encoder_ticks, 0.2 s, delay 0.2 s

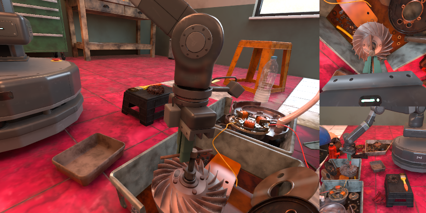R joints -38 94 31 0 55 145, 653 377 152, 0 0 -100, 96 -29 0, 6. Torso joints 24. Camera 856 171 378, -76 52 -39, 55 84 5
1619,3118,2399,2050,2674,3695,6,24

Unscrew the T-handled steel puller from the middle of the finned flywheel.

1627,3149,2318,2045,2724,3125,6,24
